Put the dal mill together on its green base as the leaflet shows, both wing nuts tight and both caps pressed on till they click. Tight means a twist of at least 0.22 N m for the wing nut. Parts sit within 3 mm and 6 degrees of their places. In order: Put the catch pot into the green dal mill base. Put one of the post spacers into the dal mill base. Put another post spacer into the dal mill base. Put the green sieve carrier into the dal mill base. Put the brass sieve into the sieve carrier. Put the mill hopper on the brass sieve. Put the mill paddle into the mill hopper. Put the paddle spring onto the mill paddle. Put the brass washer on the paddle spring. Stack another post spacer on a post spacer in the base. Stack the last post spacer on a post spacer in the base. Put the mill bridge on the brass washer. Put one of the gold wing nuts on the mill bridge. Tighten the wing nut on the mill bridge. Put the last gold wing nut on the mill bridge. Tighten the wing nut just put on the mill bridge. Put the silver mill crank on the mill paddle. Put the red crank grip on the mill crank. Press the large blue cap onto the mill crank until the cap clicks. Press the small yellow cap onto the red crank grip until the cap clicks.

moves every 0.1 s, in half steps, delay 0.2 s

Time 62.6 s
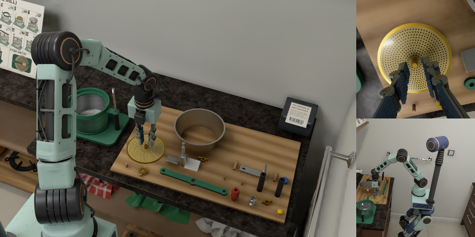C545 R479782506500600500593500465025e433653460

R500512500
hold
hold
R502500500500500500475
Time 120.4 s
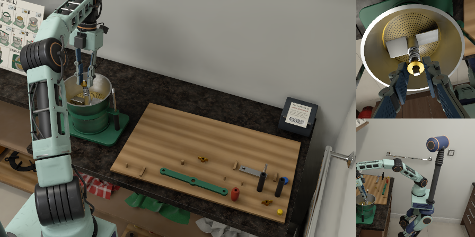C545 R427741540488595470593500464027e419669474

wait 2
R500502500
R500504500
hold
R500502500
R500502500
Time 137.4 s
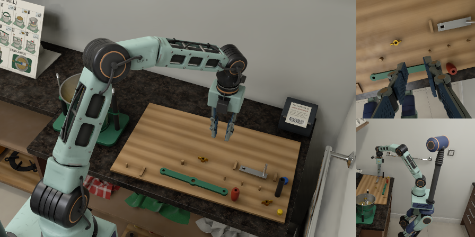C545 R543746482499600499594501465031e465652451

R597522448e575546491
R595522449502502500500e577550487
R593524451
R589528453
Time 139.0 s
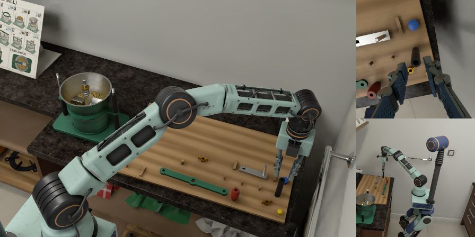C545 R589763458500600500594500465031e503681444

R500516500
R500510500
hold
hold
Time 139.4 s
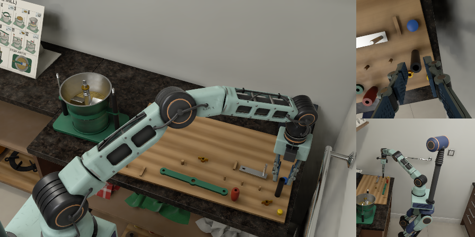C545 R589768458500600499594499465031e503682445

R500498502500500500470
R502500500
hold
R500500500
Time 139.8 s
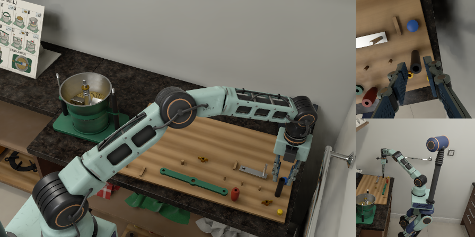C545 R589769458501600499594499465028e503682445

hold
hold
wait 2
R500482500
R498460500
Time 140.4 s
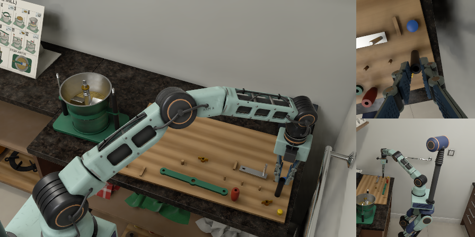C545 R589769458500600499594499465018e503683445

R481442508
R460438519
R437440532
R420448540e426436525
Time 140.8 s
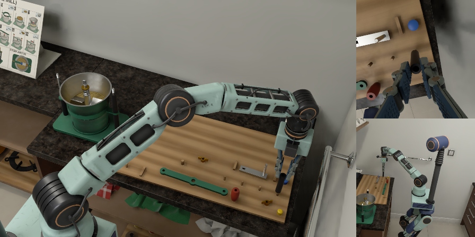C545 R588761458501600500594499465018e501679445

R409454545e418438526
R407460545e420444518
R407466545e423448509
R405468546e426454503
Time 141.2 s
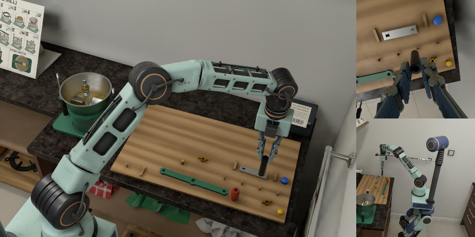C545 R571749467501600500594499465018e485664449

R405468548e425458499
R405470548e429462494
R403472548e432464490
R405474548e436468485
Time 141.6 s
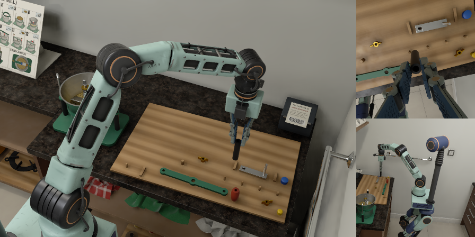C545 R550742476501600500594499465018e468653450

R405474548e440472483
R403474548500500502500e443476481
R405472548
R403472548
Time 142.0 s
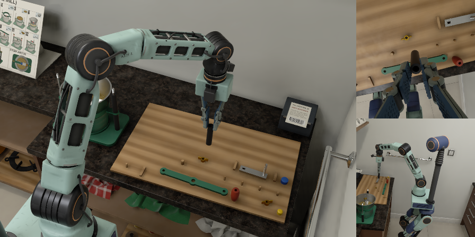C545 R529736487501600499594499465018e453645446

R403472548
R405474548
R405472548
R405472548500500500500
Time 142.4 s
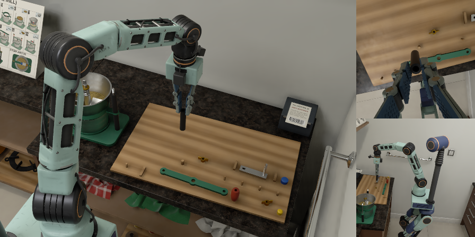C545 R508730497501600499594499465018e443641441

R403472548
R403474548
R405474548
R403474548e471502508
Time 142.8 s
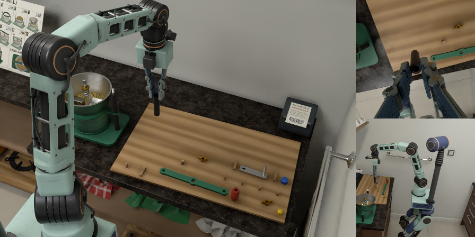C545 R486724507502600499594498465018e436639437

R403474548e469506512
R403474548
R405472548
R405474548
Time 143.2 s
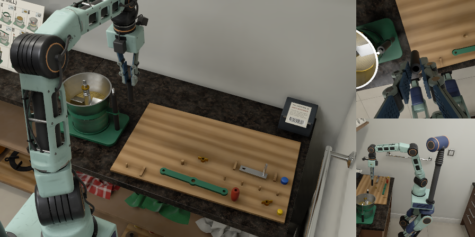C545 R465718518501600499594498465018e430639438

R403476548
R403476548
R403476546
R403480548
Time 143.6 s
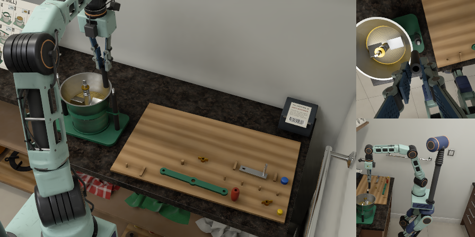C545 R444712528501600499594498465018e424642443

R401484548
R403492548
R407502545e463546549
R414512542
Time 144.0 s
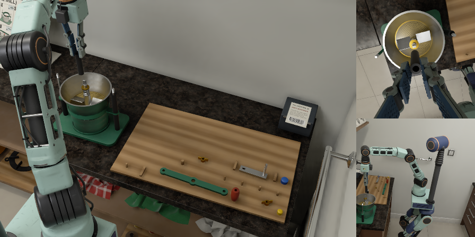C545 R422707538502600498594498465018e417648452

R434526534
R456536523
R479532511
R492522503
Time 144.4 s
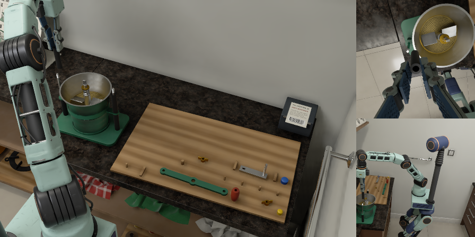C545 R404710547502600498594498465018e410658463

hold
hold
hold
hold
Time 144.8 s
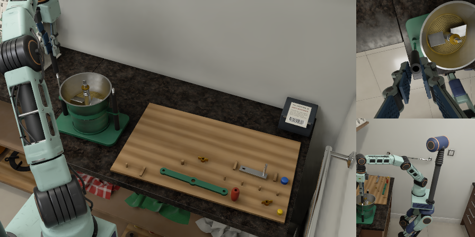C545 R401715548501600499594498465018e409659463

R500502500
R502506500
R502508498
R500506498
R500506500
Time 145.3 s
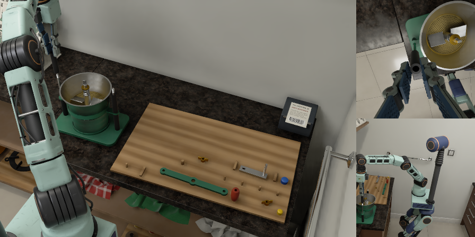C545 R401716548501600499594498465018e409659463

R500510500
R500512500498500500500
R500510500
R500508500
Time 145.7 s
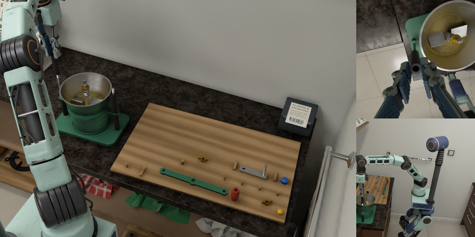C545 R401718548501600498594498465018e409659462

hold
hold
R500520500
R500544500
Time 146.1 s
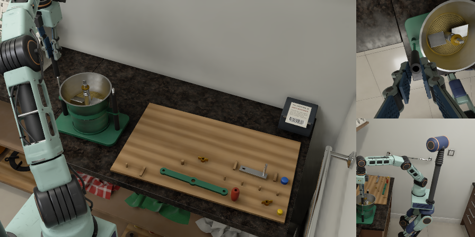C545 R401719548501600498594498465018e409659463

R500562500
R500572500
R500570500
R500560500
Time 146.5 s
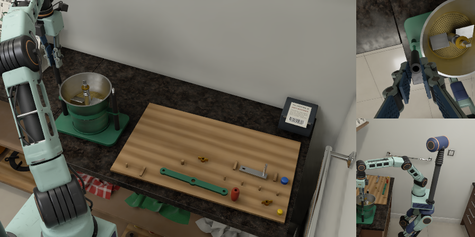C545 R401729548501600498594498465018e408659462

R500548498
R500538500
R500526500e490504501
R500514500e490504499
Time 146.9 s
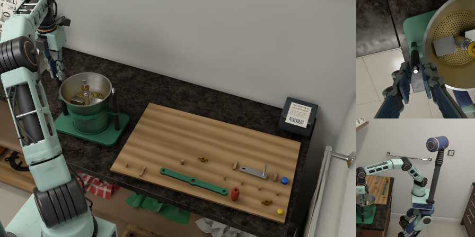C545 R401742548501600498594498465018e406660462

R500506498
hold
hold
R500500500500500500514
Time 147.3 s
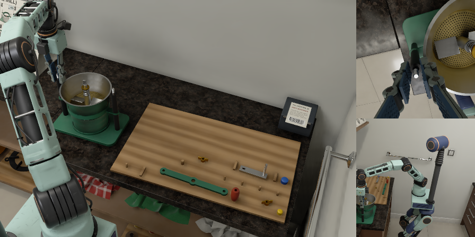C545 R401745548501600498594498465018e405661463

R500500500500500500512
hold
hold
R500496500
R502478500
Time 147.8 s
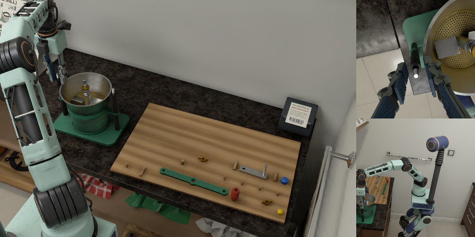C545 R401745548501600498594498465030e405661463

R504454498
R519434488500492500500
R537424475500482500500
R562440460500476500500
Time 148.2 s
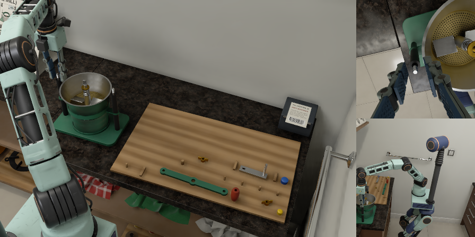C545 R402740548501600498594498465031e405660462

R579466450500472500505
R586490443500472500500
R588506441498472500500
R586518443498472498500
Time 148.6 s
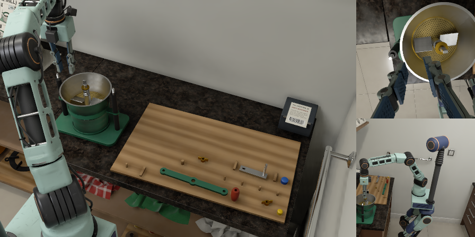C545 R414728540501600499598499481031e413650453

R586524445500472498500
R586530443500472500500
R586532443498472500500
R586534445498472498500e523488475
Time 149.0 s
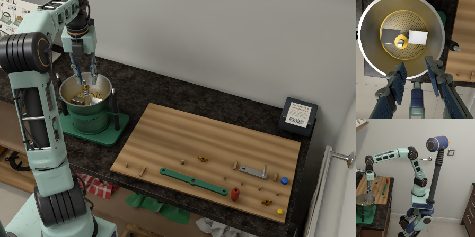C545 R433731527501600500600499503036e422642443

R584536446500472498500e521490477
R582534446500472500500
R586534445500472500500
R586536443498472498500
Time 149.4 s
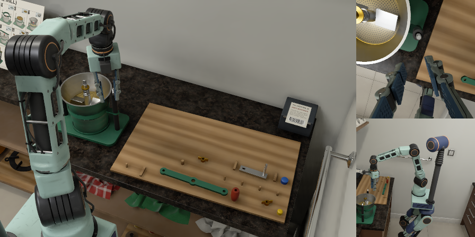C545 R452739515501600500597499524036e428639436

R582536444498472498500
R584536446500472498500
R584534446500472500500
R586534443500472500500
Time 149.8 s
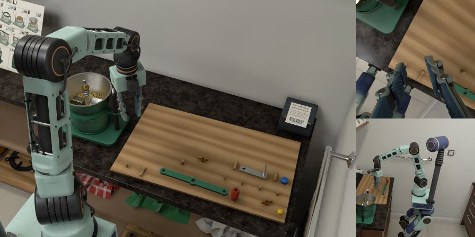C545 R470747503500600500590500544036e434637433

R584536446500472498500
R582536446498472498500
R584536444498472498500e531512521
R584538446500472500500e535514522
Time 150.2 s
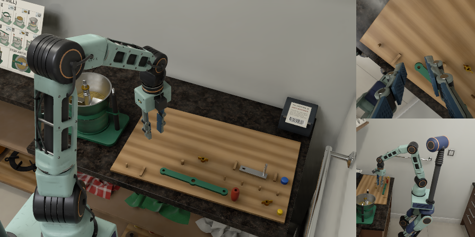C545 R489754491500600501578500562036e441638434

R582540446500472500500
R582542446500472498500
R580544448500472498500
R575544451500474498500
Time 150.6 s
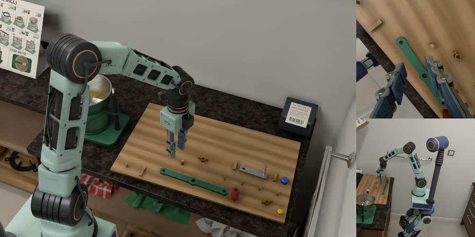C545 R508763479499600500563500577036e450641439

R565546456500476500500
R550544466500480500500
R537540475500486498500
R521530487500492498500
